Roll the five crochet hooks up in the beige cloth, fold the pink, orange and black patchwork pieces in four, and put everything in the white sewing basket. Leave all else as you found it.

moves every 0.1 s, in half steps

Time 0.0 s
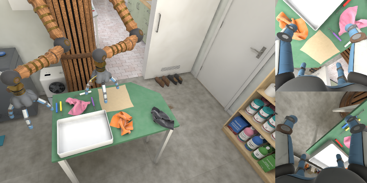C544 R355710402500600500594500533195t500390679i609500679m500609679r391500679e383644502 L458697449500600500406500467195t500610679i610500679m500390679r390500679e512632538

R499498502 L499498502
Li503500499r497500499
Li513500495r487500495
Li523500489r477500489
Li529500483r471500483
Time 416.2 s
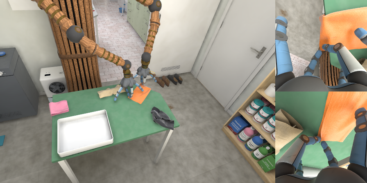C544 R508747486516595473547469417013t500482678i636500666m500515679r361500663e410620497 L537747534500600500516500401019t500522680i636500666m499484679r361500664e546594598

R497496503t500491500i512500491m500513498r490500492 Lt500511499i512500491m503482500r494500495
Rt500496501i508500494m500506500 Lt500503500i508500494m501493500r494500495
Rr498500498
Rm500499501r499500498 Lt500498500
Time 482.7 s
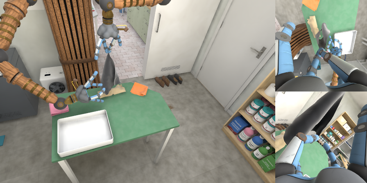C544 R456694452585491552552500415028t500476679i644500660m500524679r354500658e319633437 L468635480500600499582499442000t500499679i616500677m495488684r385500677e551563542

hold
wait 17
R499498502
R503498505500498500500
R510500508500494500500
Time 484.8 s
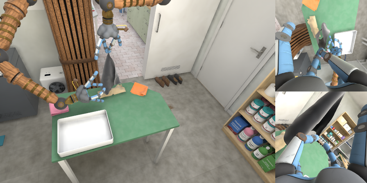C544 R457694452584491553553500415028t500476679i644500660m500524679r354500658e319633437 L468635480500600499582499442000t500499679i616500677m495488684r385500677e551563542

R522504511500490500500
R533506514499486498500
R540508516501484498500
R540508518502484499500
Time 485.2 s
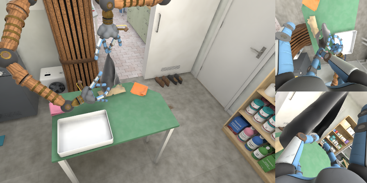C544 R464696455578490562562501422028t500476679i644500660m500524679r354500658e332634437 L468635480500600499582499442000t500499679i616500677m495488684r385500677e551563542

R538506519500484500500
R538506519499486498500
R532504518499490498500
R526500518500494500500
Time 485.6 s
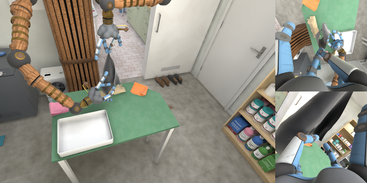C544 R472697459572490569569500428028t500476679i644500660m500524679r354500658e347635439 L468635480500600499582499442000t500499679i616500677m495488684r385500677e551563542

R519496518
R516496521
R513496517500500500500
R512496515
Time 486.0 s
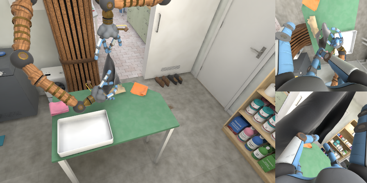C544 R476697463571490570570500429028t500476679i644500660m500524679r354500658e350636440 L468635480500600499582499442000t500499679i616500677m495488684r385500677e551563542

R509496512
R505496509
hold
R497498503
hold
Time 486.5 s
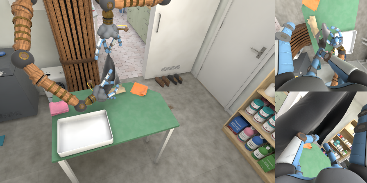C544 R477697464571490570570500429028t500476679i644500660m500524679r354500658e351636440 L468635480500600499582499442000t500499679i616500677m495488684r385500677e551563542

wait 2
Rt500505500i502500498m500495500
hold
Rt500505500m500495500
Rt500505500m500495500
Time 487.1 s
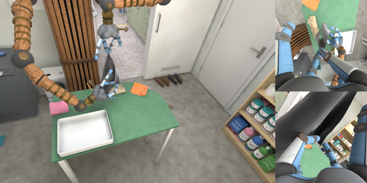C544 R477697464571490570570500429020t500480679i643500660m500520679r354500658e351636440 L468635480500600499582499442000t500499679i616500677m495488684r385500677e551563542

Rt500505500m500495500
Rt500505500m500495500
Rt500505500m500494500
Rt500505500m500494500
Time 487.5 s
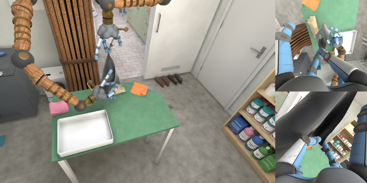C544 R477697464571490570570500429008t500487679i643500661m500514679r354500658e351636440 L468635480500600499582499442000t500499679i616500677m495488684r385500677e551563542

Rt500505500m500494500
Rt500506499m500493499
Rt500506500m500492501
Rt500507500m500492500
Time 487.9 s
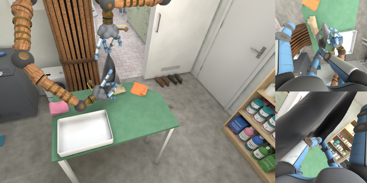C544 R477697464571490570570500429000t500491680i643500661m500510682r354500658e351636440 L468635480500600499582499442000t500499679i616500677m495488684r385500677e551563542

Rt500508499m500491498
Rt500510494i502500498m500483492r502500502
Rt500516490i498500501m500473486r507500506
Rt500520486i494500505m500466480
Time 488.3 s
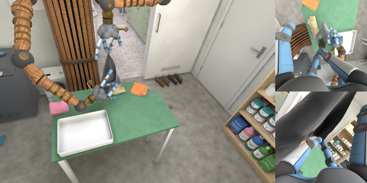C544 R477697464571490570570500429000t500491682i641500662m500509683r356500659e351636440 L468635480500600499582499442000t500499679i616500677m495488684r385500677e551563542

Ri493500506m500468481r508500506
Ri494500504r508500506
Ri495500504r508500506
Ri495500503r508500505
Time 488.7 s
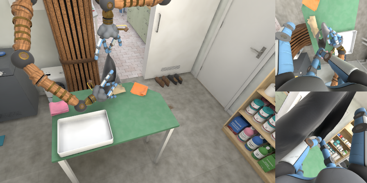C544 R477697464571490570570500429000t500489682i633500668m500506682r364500666e351636440 L468635480500600499582499442000t500499679i616500677m495488684r385500677e551563542

Ri494500504r508500505
Rr508500505
Ri495500503r508500505
Rr509500505
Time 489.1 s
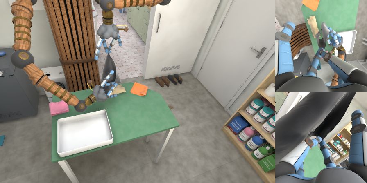C544 R477697464571490570570500429000t500489682i627500672m500506682r374500672e351636440 L468635480500600499582499442000t500499679i616500677m495488684r385500677e551563542

Rr506500503
R498496499i498500501
R497496495498504499500i498500501r503500501 L496498501
R493492489492510500500r503500501 L498498499
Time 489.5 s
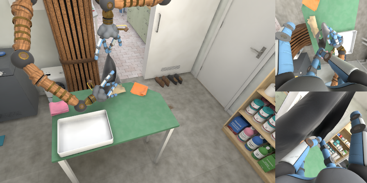C544 R477697464571490569570500428000t500489682i624500674m500506682r381500676e351636440 L468635480500600499582499442000t500499679i616500677m495488684r385500677e551563542

R491490482488514501500i498500501r503500501 L499500498
R488486472486518502500 L501500496
R487484466484522502500i498500501e445476482 L503500495
R484484465482524503500e438476484 L503500495
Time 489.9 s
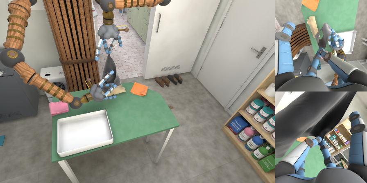C544 R476694457581498559559493420000t500489682i622500675m500506682r384500677e339631436 L469636478500600499582499442000t500499679i616500677m495488684r385500677e551563542

R480484466480524503500e435482489 L503500495
R477484467480524503500i498500500e432486494 L503502495
R475484467481524505500e431488498 L503502495
R471486470481524507500i498500501e432490502 L503502495
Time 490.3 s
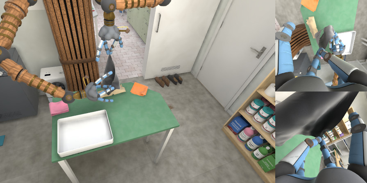C544 R473692450589507545546483413000t500489682i620500676m500507682r384500677e323628434 L470636477500600499582499442000t500499679i616500677m495488684r385500677e551564542

R470486473481524507500i496500501e431492506 L503504495
R468486475481524507500e432498510 L503506495
R465484478484524509500i497500501e433502514 L504504493
R464484481484524509500e434504518 L504504493
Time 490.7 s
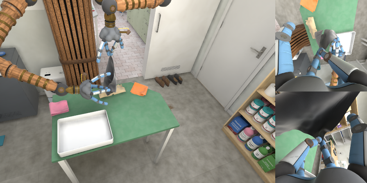C544 R466689442595519524529471409000t500490682i615500677m500507682r384500677e307627437 L472638475500600499582500442000t500499679i616500677m495488684r385500677e551565542

R462484483482524511500e438508523 L505506495
R461486486483522513500 L505508495
R460484488485522512500 L505508495
R461484492485522514500 L505508495
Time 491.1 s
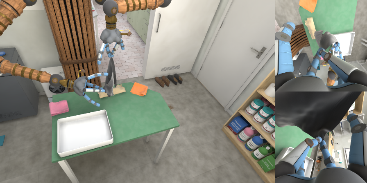C544 R459687438596528507517463409000t500490682i615500677m500507682r384500677e293629442 L473639474500600499582500442000t500499679i616500677m495488684r385500677e551566542

R462484496486520516500 L504508493
R458484497486516518500 L506510492
R456482497487510520500 L506512492
R456480499490504523500 L506514492e498504494
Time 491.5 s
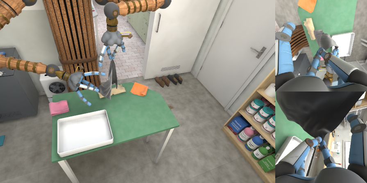C544 R449684436590541489511454412000t500490682i615500677m500507682r384500677e285626444 L475642471500600499582499442000t500499679i616500677m495488684r385500677e551568542

R457478501493498527500 L506514492
R458478505493494529500 L508516492
R461480508494492531500 L508518492
R465480509494492531500 L509518494
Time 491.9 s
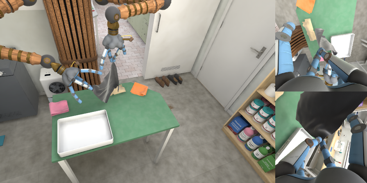C544 R439680436580559488523452415000t500490682i615500677m499507682r384500677e286600435 L477646469500600500582499442000t500499679i616500677m495488684r385500677e552570541

R468478513494492531500 L509518494
R471478514496490530500e575334470 L508520492
R475480513496488532500e594330479 L508520492
R480480512496488532500e599342492 L508522492
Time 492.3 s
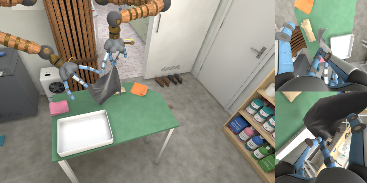C544 R432676438566574490539455420000t500490682i615500677m499507682r384500677e299567429 L479651467500600500582500442000t500499679i616500677m495488684r385500677e552573541

R483480513498490532500e601358504 L508522492
R487480512498490530500e603370514 L508522492
R490480509498488530500e610376522 L508524492
R494482508500488531500e616384531 L506526492
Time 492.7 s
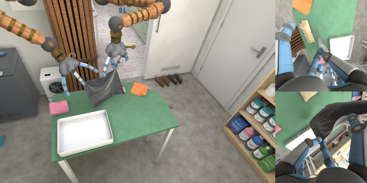C544 R428673440549587493554463425000t500490682i615500677m499506682r384500677e318541431 L481656464500600500582500442000t500499679i616500677m495488684r385500677e552576541

R497482505500488529500e614400538 L506524492
R501482502500488529500e599426536 L506524492
R504482499500488529500e570462521 L508526492
R506484500501488527500e538500502 L506526490
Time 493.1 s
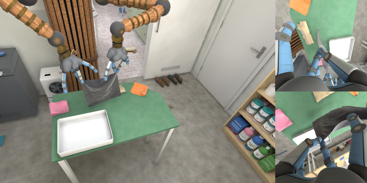C544 R427670440529596495567476430000t500490682i615500677m499506682r384500677e336525438 L483662462500600500582500442000t500499679i616500677m495488684r385500677e552580540

R504486499502488524500e515528486 L502524491
R501490498501490520500e505538480 L500520494
R502494499502494514500e503536481 L501512496
R501496502 L500506500
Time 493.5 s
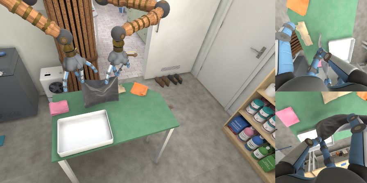C544 R428668440515599498575488435000t500490682i615500677m499506682r384500677e338530436 L484667460500600500582500442000t500499679i616500677m495488684r385500677e551582539

R499496502501500502500 L499500502
hold
hold
hold
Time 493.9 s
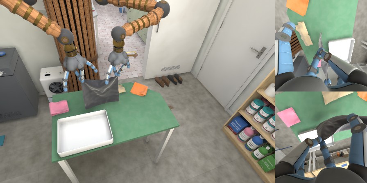C544 R428668440514599498575489435000t500490682i615500677m499506682r384500677e338531435 L485667461500600499582499442000t500499679i616500677m495488684r385500677e551582540

hold
hold
R498500499
hold
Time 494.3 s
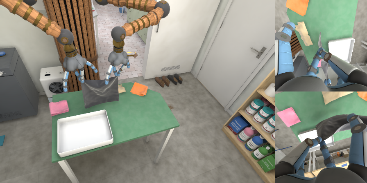C544 R428668440514599498575489435000t500490682i615500677m499506682r384500677e338531435 L485668460500600499582499442000t500499679i616500677m495488684r385500677e551582539

hold
hold
hold
hold
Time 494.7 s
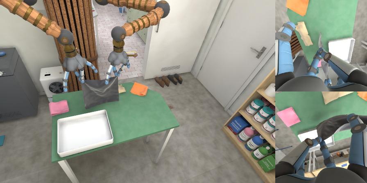C544 R428668440514599498575489435000t500490682i615500677m499506682r384500677e338531435 L485668460500600499582499442000t500499679i616500677m495488684r385500677e551582539

hold
hold
B500502500
B500507500
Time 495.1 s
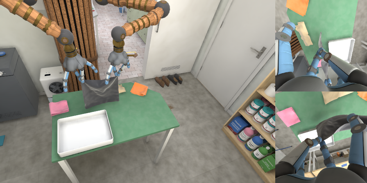C544 R428668440514599498575488435000t500490682i615500677m499506682r384500677e338531435 L485667460500600499582499442000t500499679i616500677m495488684r385500677e552582540

B499515500
B499522500
B498529500
B498535500
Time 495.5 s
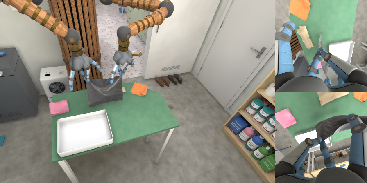C544 R438668444514599499575488435000t500490682i615500677m499506682r384500677e346531439 L494667464501600499582499442000t500499679i616500677m495488684r385500677e560582543

B498541500
B498546500
B498550500
B497553500
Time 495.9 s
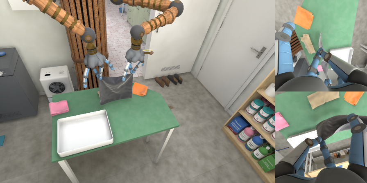C544 R457668452514599498575488435000t500490682i615500677m499506682r384500677e365531446 L514667472500600499582499442000t500499679i616500677m495488684r385500677e578582550

B497556500
B497558500
B497559500
B497559500
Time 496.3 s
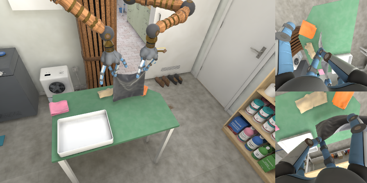C544 R481668462514599498575489435000t500490682i615500677m499506682r384500677e388531456 L538667482500600499582499442000t500499679i616500677m495488684r385500677e601582560

B498559500
B498557500
B497553501
B497549501
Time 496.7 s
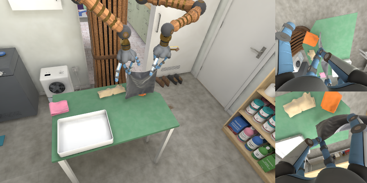C544 R504668471514599498575489435000t500490682i615500677m499506682r384500677e411531465 L561668491500600499582500442000t500499679i616500677m495488684r385500677e624582569

B498546500
B498541499
B498535500
B498528501
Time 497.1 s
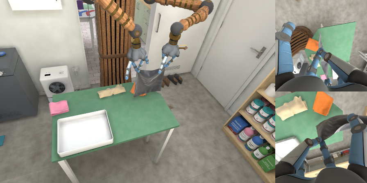C544 R518668477514599498575489435000t500490682i615500677m499506682r384500677e428531472 L575668497500600499582499442000t500499679i616500677m495488684r385500677e641582576

B499521500
B500514500
B500508500
hold
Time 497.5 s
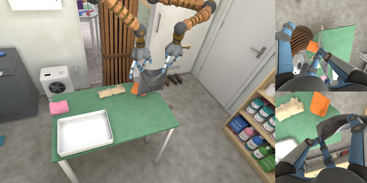C544 R525668479514599498575489435000t500490682i615500677m499506682r384500677e434531474 L581668500500600499582499442000t500499679i616500677m495488684r385500677e648582578

hold
hold
hold
hold
